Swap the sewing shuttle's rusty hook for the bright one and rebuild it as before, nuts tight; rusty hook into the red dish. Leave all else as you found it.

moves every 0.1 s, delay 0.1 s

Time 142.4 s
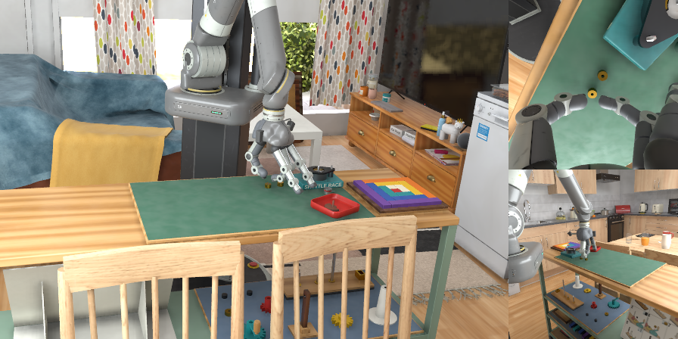C521 R520657650500600499577499437018t500478658i530625657m500519660r470622659e487511710

R498508501
R499507500
R499505500
R498504500
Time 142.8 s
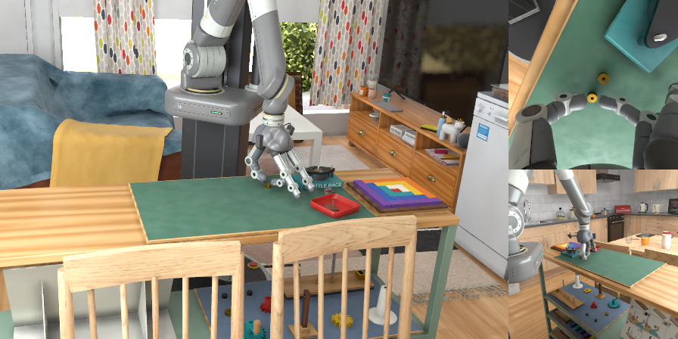C521 R520660650500600499577499437018t500478658i530625657m500519660r470622659e488513708

hold
hold
Rt500505500m500496500r500502498
Rm500495500
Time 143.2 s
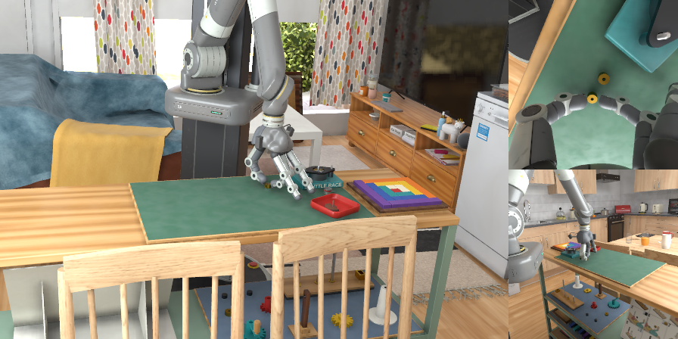C521 R520661650500600499577499437018t500478658i530625657m500519660r470622659e488513708

Rt500505500
Rt500501500m500495500r500503497
Ri500499501m500499499
Rt500501499i500495504m500496498r500501499
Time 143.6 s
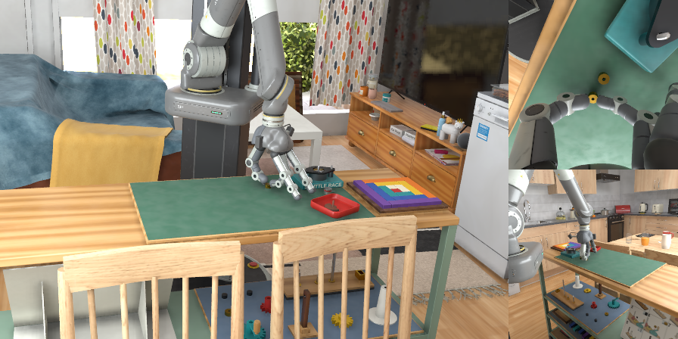C521 R520661650500600499577499437010t500482658i530625657m500515660r470621660e488513708

Ri500493506r500498502
Rt500503498i500493506m500496498r500496503
Ri500492506r500496503
Ri500492506r500496503
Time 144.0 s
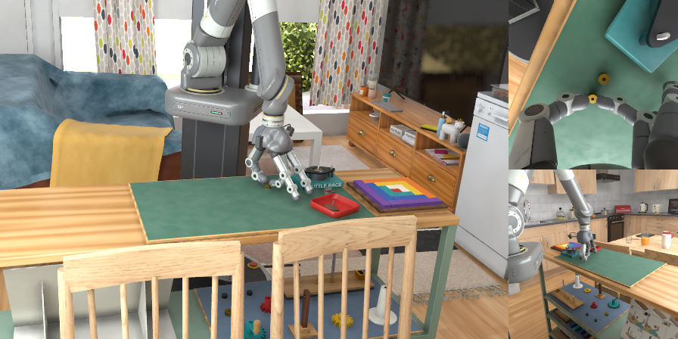C521 R520661650500600499577499437010t500482658i530618662m500515660r470617663e488513708

Ri500493505r500495504
R499500501i500493504r500495504
R499498501i500495503r500497502
R499494500i500495503r500500499
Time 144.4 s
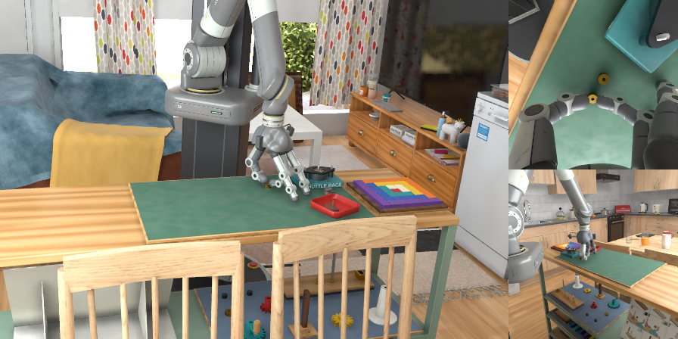C521 R520661650500600499577499437010t500482658i530609669m500515660r470613667e488513708

R499488500500498499500
R502481501500494499500e511501505
R509475505500483500500
R518471507500470500500
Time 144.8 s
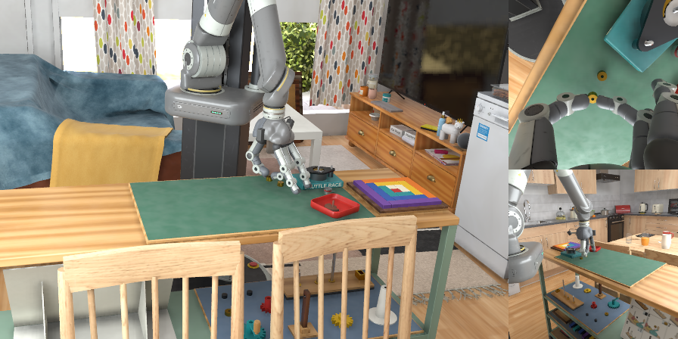C521 R521654650501600499582499443010t500482658i530606671m500515660r470608670e487510711

R523472508500460500500
R526477509500453501500
R529485511500450501500
R530493511501450500500
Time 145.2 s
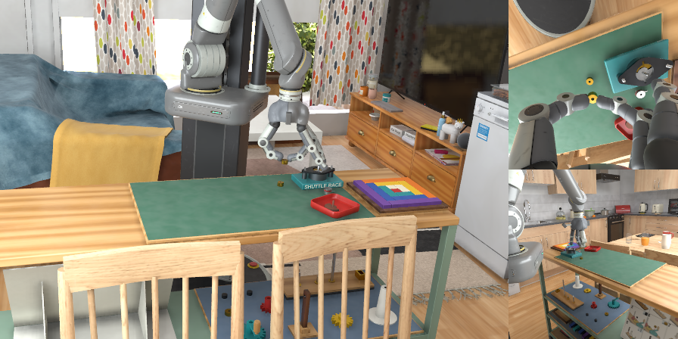C521 R532643654501600499600499503010t500482658i530606671m500515660r470608670e483507717

R529498510501450500500
R528500510500450500500e522516481
R529500511500450500500e523517481
R530501511500450499500e523518479
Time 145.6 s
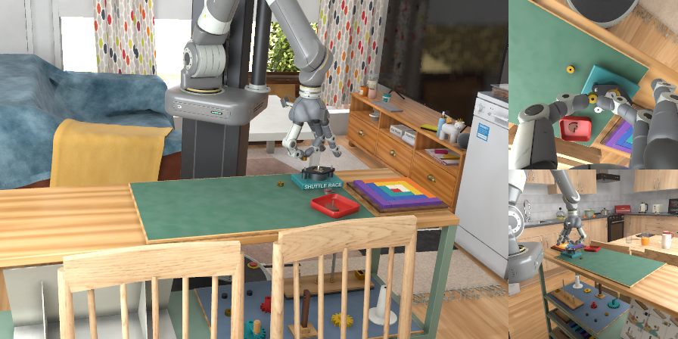C521 R546642659500600500569500573010t500482658i530606671m500515660r470608670e484508715

R529501510500450499500
R527501510500451499500
R525503509500456499500
R522506508499463499500
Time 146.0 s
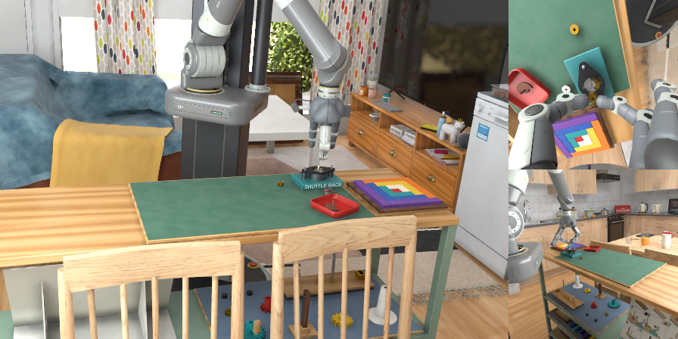C521 R559642663500600500500500600010t500482658i530606671m500515660r470608670e487511711

R514507506499475500500
R508506504500485500500
R503504502500493499500
R499503501500498499500
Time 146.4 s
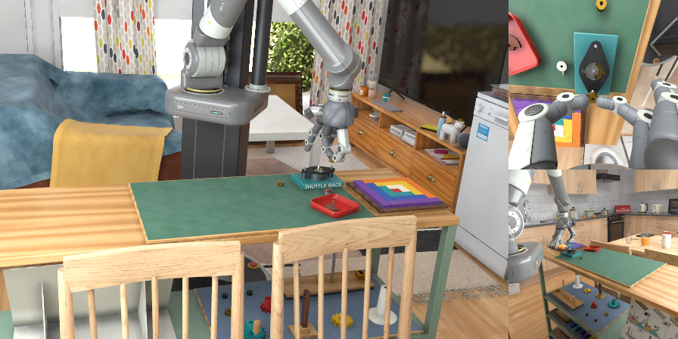C521 R565645665500600500466500594010t500482658i530606671m500515660r470608670e490514707

R498502501
hold
hold
hold
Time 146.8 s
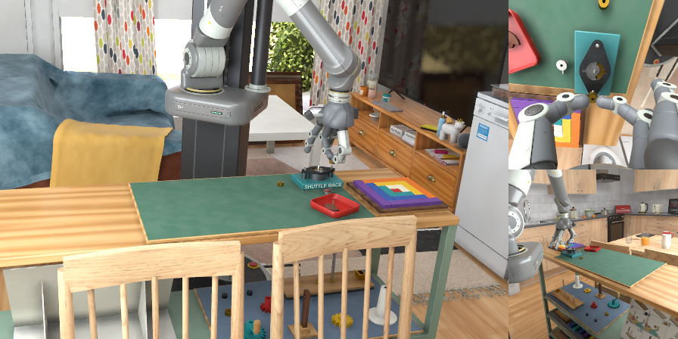C521 R565646665500600500465500594010t500482658i530606671m500515660r470608670e490514706

R498501501
R498503501500499500500
R498504500
R499503500
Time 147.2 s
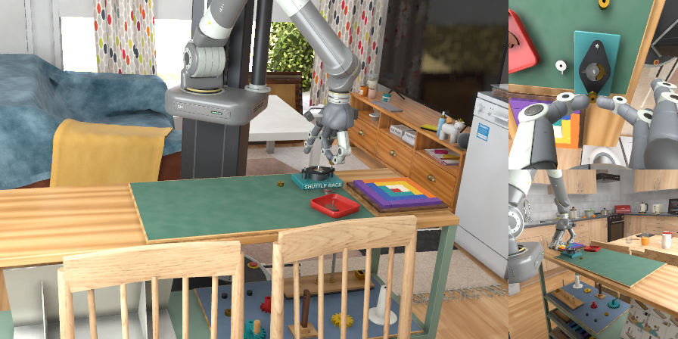C521 R565646666500600500465500594010t500482658i530606671m500515660r470608670e490515706

R499503501
R499503501
R498504501
R498504500
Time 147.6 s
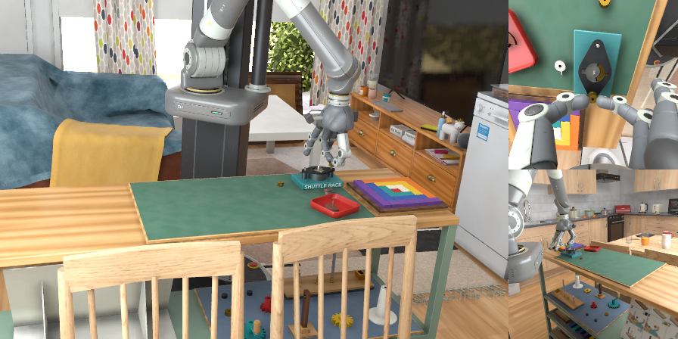C521 R565648665500600500465500594010t500482658i530606671m500515660r470608670e491515705

hold
R499501501
hold
hold
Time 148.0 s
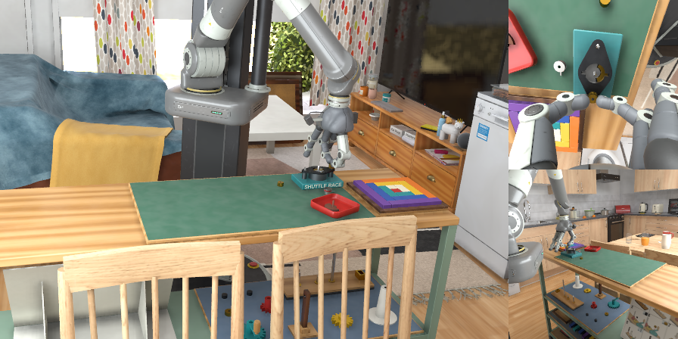C521 R565649665500600500465500594010t500482658i530606671m500515660r470608670e491516705

hold
R499501501500523500500
R499501501500546500500
R499501501500553499500e529512503
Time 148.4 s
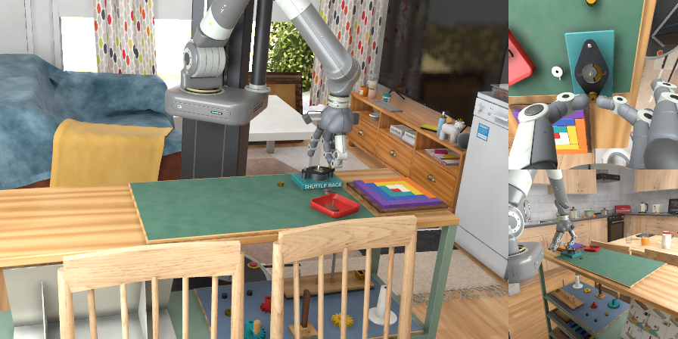C521 R565649665500600500478500598010t500482658i530606671m500515660r470608670e492516705

R499501500500553499500
R499500500500553500500
R499500500500553500500
R499501500500553500500
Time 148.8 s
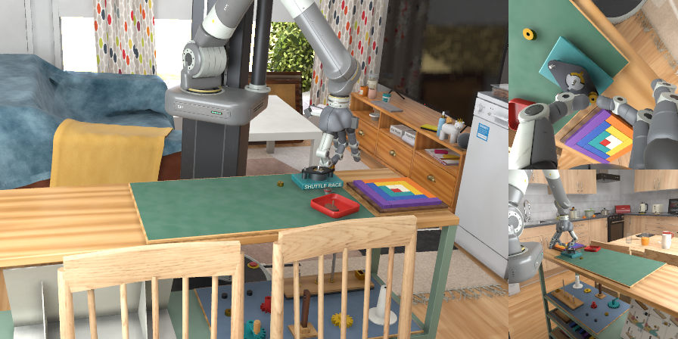C521 R565649666500600500565500576010t500482658i530606671m500515660r470608670e496515711

R499501499500553500500e529514503
R499500499500553499500
R499500499500554499500
R498501499500554500500
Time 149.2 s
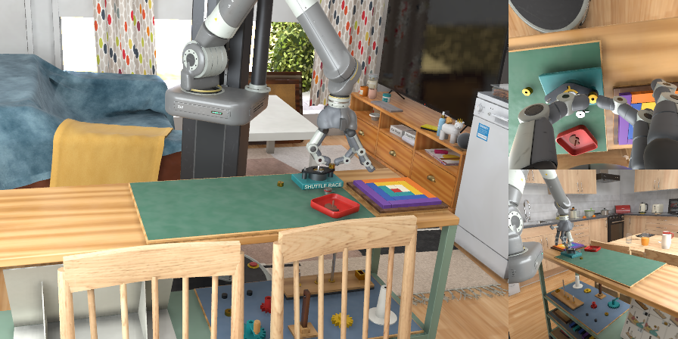C521 R566649665500600500600500505010t500482658i530606671m500515660r470608670e501514716

R498501499500553500500
R498501500500553500500e531516506
R498501500500553500500
R498501500500553500500
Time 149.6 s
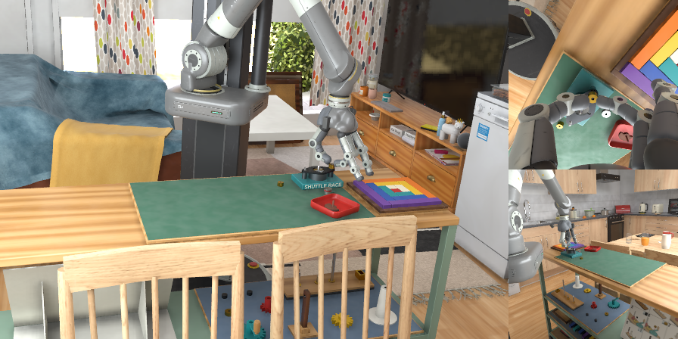C521 R566649665500600500571500430010t500482658i530606671m500515660r470608670e505515721

R497501500500553500500
R497501500500553500500
R497501500500553500500e532520509
R497501500500553500500
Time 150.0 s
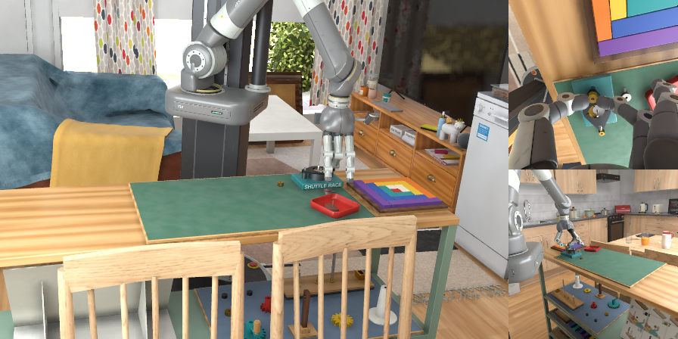C521 R565649665500600500497500400010t500482658i530606671m500515660r470608670e510516727

R497501500500553500500
R497501501500553500500
R498501501500553500500
R498501501500553500500
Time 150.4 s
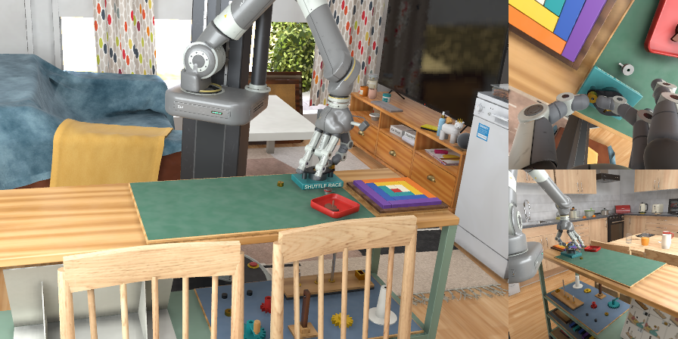C521 R565649665500600500431501427010t500481658i530606671m500515660r470608670e516518733

R498501501500553500500e535528513
R498501501500553501500
R498501501499552501500
R498500501499548500500
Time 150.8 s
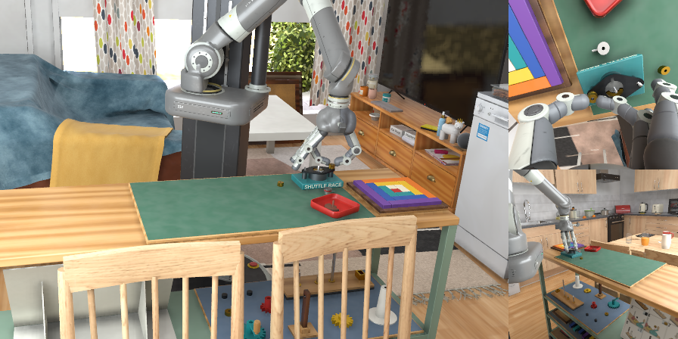C521 R565649665500600500400500501010t500481658i530606671m500515660r470608670e523523741

R498500501500544500500e524525502
R498500500500533500500
R498500500500515500500
hold
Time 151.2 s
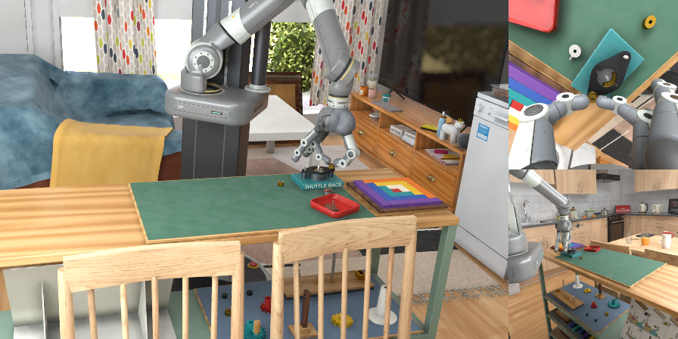C521 R565649665500600500421500561010t500481658i530606671m500515660r470608670e528526746

hold
Rt500502499m500497499r500505497e511513489
R498501500500495500500t500501500m500499500r500502499e507509484
R498501500500478500500t500499500m500501500r500499500e501504479
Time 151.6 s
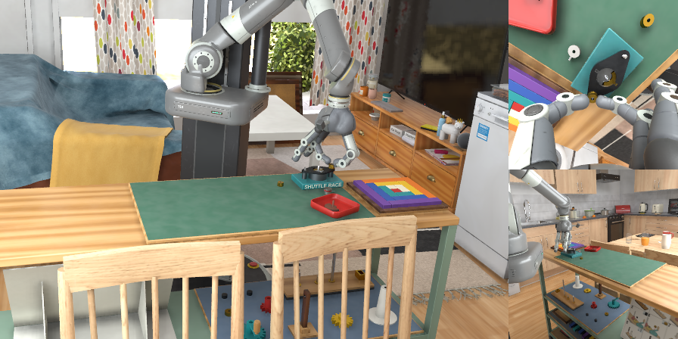C521 R565649665500600500422500563010t500481658i530606671m500515660r470609669e527526746

R498500500500459500500t500498500m500502500r500498501
R498500500500449500500t500498500r500499501
R499500500500447499500m500502500
R499500500500447499500t500499500
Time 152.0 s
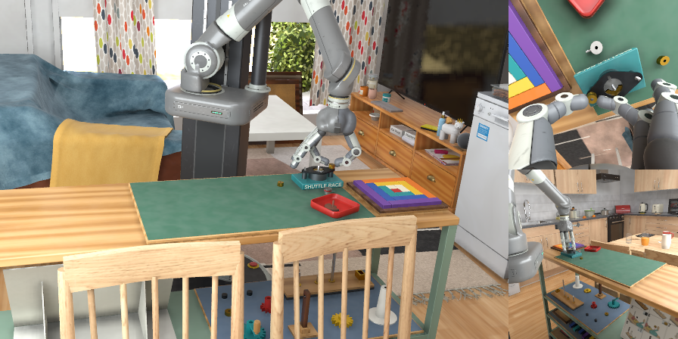C521 R565649665500600500400500504013t500480658i530606671m500516660r470609670e521521738

R499499500500447500500t500501500i500508495m500501500r500507495
R499499500500447500500t500501500i500513491m500501500r500510492
R499500500500448499500i500515489r500509494
R498500500500448499500i500511491r500508493
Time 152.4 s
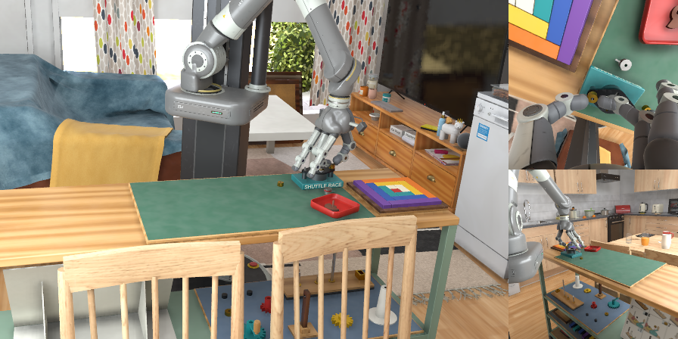C521 R565649665500600500429500430014t500480658i530614665m500517660r470615665e514517731

R498500500500448500500i500507494r500508493e508512482
R499500501500447500500i500504496
R500500501500447500500i500503498r500505496
R499500500500447500500r500505496
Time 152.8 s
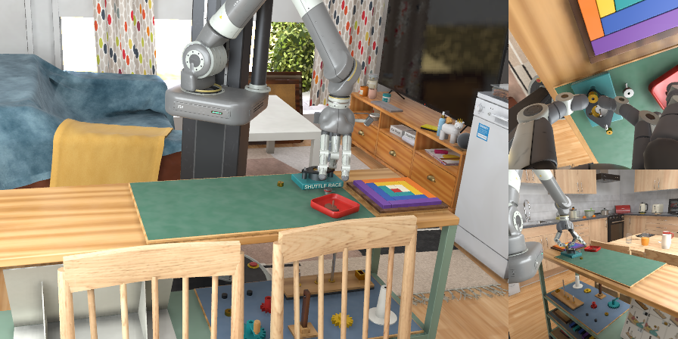C521 R565649665500600500502500400014t500480658i530623658m500518660r470620661e509515725

R498500500500447500500r500505496
R499500500500448500500
R499501501500448500500
R498501501500447500500e509514481
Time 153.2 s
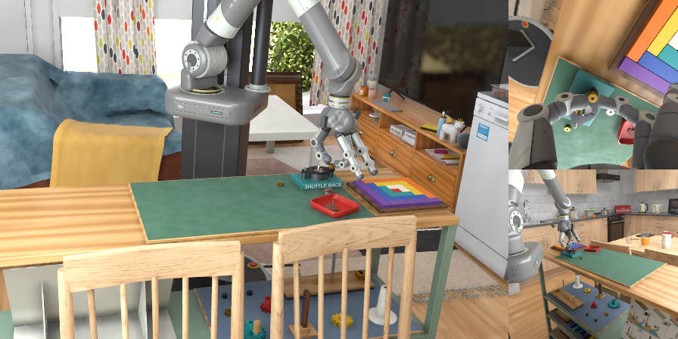C521 R566649665500600500574500433014t500480658i530625657m500518660r470624657e503515719

R498500501500447500500
R499500501500447500500
R498500501501448500500
R498500501501448500500
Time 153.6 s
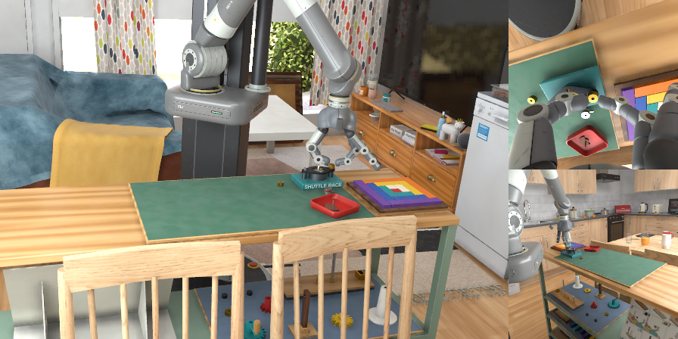C521 R566649665500600499600500509014t500480658i530625657m500518660r470625657e499514714

R499500501500447500500
R499501501500447500500e509516480
R498501501500448500500
R498500501500448499500
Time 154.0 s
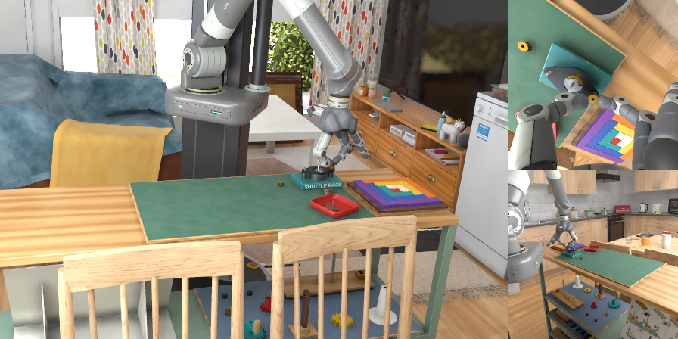C521 R565649665500600500562500579014t500480658i530625657m500518660r470625657e495515709

R498500500500447499500
R498500500500447500500t500499500
R499500500500450500500t500503500m500497500e510518479
R499500501500467500500t500505500m500495500
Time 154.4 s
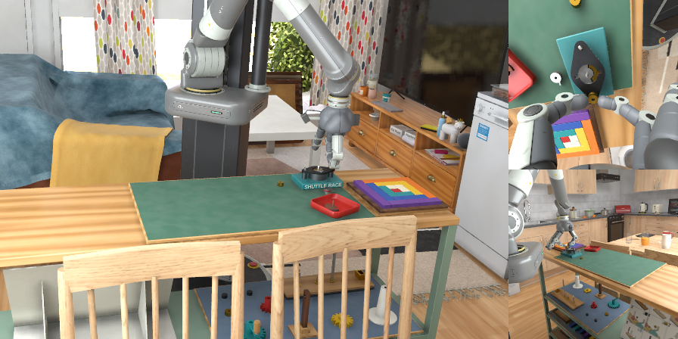C521 R565649665500600500495500600014t500480658i530625657m500518660r470625657e490516703

R498500501500488500500
R498500501500498500500t500501500m500501500
R498501501500502500500t500501499i500499501m500497498r500498502
R498501501500520500500t500502498i500495504m500496497r500494505
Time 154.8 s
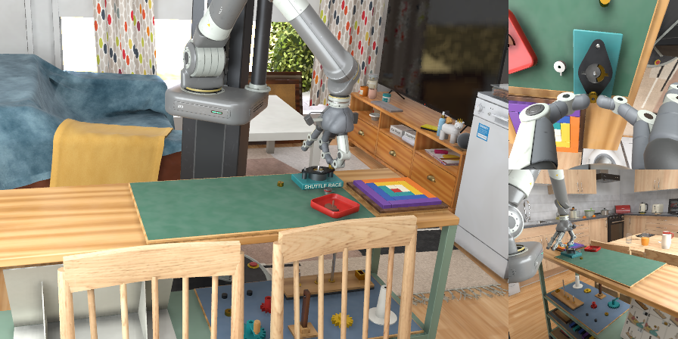C521 R565649665500600500466500594011t500482658i530625657m500516660r470625657e489517702

R499500501500541499500i500493506m500495498r500493506
R499500501500552499500i500493506r500493506
R499500501501554500500i500492506r500492506
R499500500501553500500
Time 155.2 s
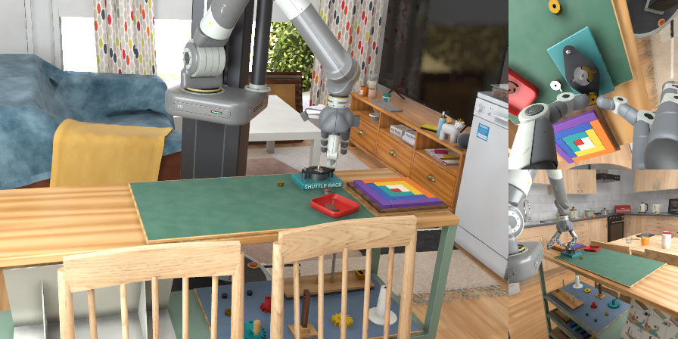C521 R565649666500600500527500596010t500482658i530618663m500516660r470618663e491516705

R499500500500553500500
R499500500499553500500i500496503m500496498r500496503e529512505
R499500500500553500500i500495503r500495503
R499500499500553499500
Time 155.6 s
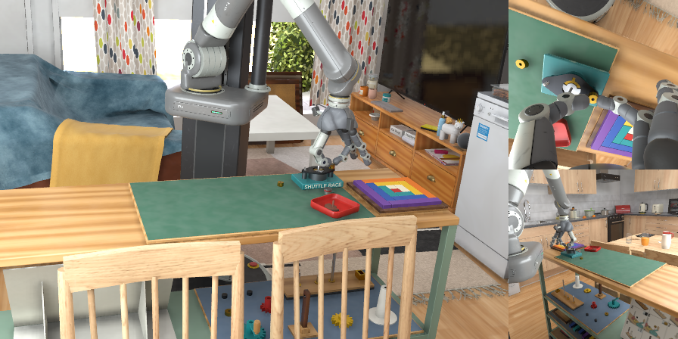C521 R565649666500600500589500546010t500482658i530612667m500516660r470611668e496515710

R499500499500553499500i500498501r500498501
R498501500500553500500i500497501r500497501
R498501501500553500500e530515505
R498501501500553500500
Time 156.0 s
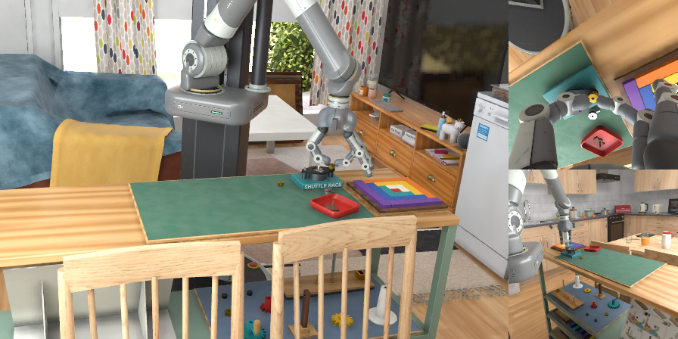C521 R566649665500600500597500476010t500482658i530608670m500515660r470607670e500514715

R498501501500553500500
R498501500500553500500
R498501500500553500500
R498501500500553500500
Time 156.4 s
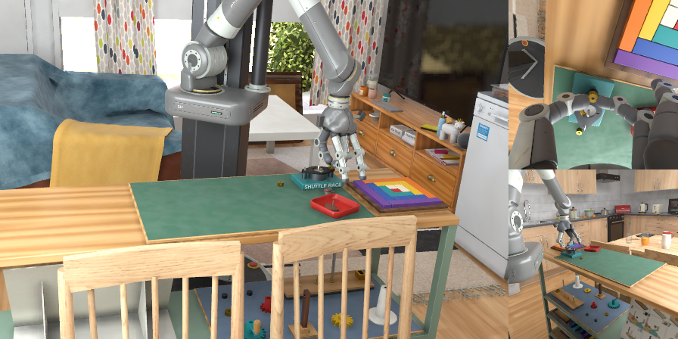C521 R565649665500600500539500408010t500482658i530605671m500515660r470605671e505515721

R498501500500553500500e531517508
R498501500500553500500
R499501500500553500500
R498501500500553500500
